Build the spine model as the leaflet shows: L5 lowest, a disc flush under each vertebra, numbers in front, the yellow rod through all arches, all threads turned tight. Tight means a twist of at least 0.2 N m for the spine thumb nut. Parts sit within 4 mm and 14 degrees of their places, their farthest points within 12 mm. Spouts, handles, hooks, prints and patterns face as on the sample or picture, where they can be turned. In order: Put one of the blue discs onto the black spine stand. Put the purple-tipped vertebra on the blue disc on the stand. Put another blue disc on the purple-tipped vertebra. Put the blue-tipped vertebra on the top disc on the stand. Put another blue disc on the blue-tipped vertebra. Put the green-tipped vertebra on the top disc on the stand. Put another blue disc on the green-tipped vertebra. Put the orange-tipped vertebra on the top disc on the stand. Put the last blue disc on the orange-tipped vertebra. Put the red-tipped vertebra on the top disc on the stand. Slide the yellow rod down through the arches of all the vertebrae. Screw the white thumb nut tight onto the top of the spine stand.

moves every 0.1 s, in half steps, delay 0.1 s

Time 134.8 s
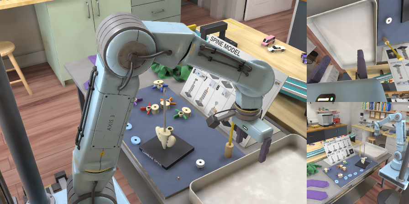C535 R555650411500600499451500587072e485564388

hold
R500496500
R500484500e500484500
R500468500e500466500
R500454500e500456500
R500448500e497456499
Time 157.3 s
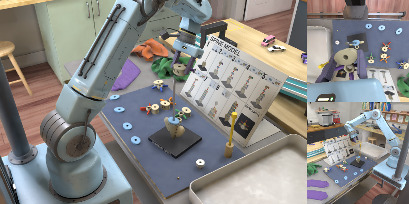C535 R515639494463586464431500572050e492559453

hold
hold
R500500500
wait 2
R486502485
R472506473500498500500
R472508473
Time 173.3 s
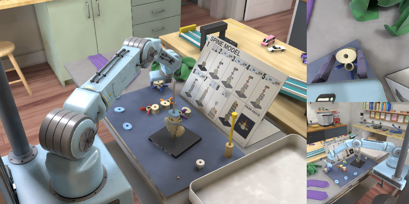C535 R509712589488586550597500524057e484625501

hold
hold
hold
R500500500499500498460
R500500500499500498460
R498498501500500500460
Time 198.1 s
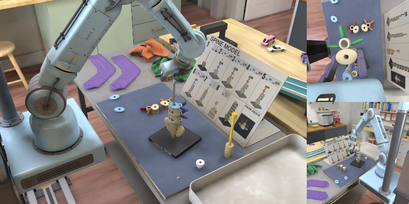C535 R514656514475586545587499550045e477556468

R477440458501564502500
R476446454501566502500
R479452447498566501500
R482458443498566501500
R488474435500564500500
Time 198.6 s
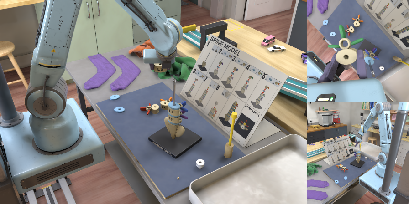C535 R508641501506586551599500489045e451541461

R495488423500566500500
R498498417500566500500
R499502421500560500500
R499502437500546500500
R500502458500532500500
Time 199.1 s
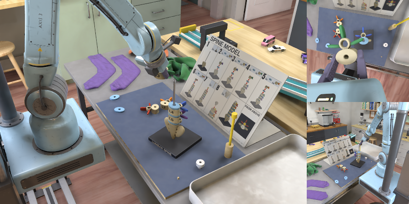C535 R506639480533586539576500435045e434536457

R499502479500516500500
hold
hold
hold
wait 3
R521500508
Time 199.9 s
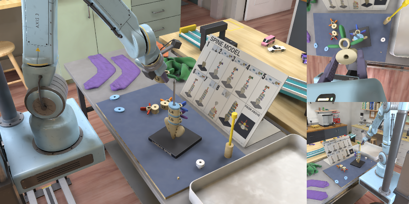C535 R506639477537586535569500428045e432536456

R543502516500502500500
R556506522
R553504521
R534508514500500500500
R516516507
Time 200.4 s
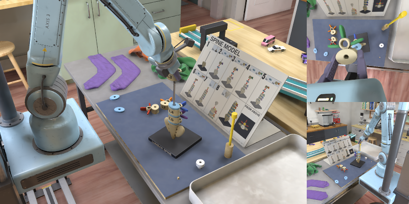C535 R518640481537586535569500427045e441538458

R503522501
R500530500e525508492
R500544500e539512488
R500556500e552518482
R501564502e559522485
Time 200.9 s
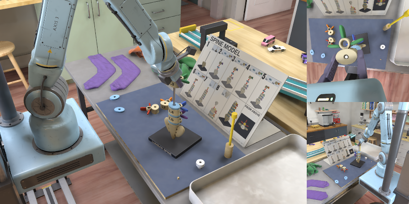C535 R519649481537586535569500428045e449540458

R500562500e557526500
R500562500e556528522
R501558502e552528536
R501544502e540524532
R500532500
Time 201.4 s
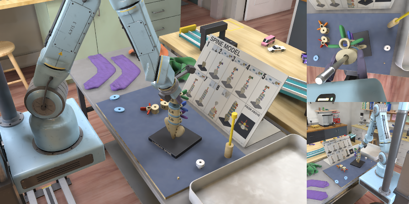C535 R518666482536586535569500428045e464547460

R500516500
hold
hold
hold
R501500502500500500511
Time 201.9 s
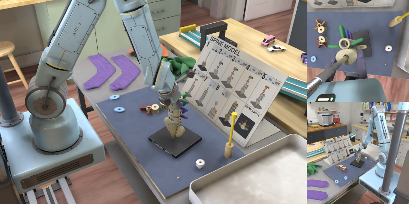C535 R518669482537586535569500428045e468549463

hold
hold
hold
R501500497
R502500496
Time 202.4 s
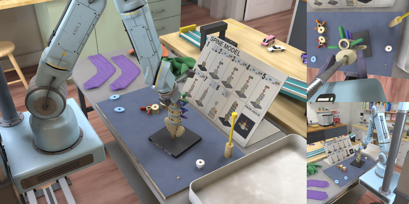C535 R518669482537586535569500428057e468549463

R495496489
R482490478
R463476471500494500500
R446460472500484500500
R438452491500472500500
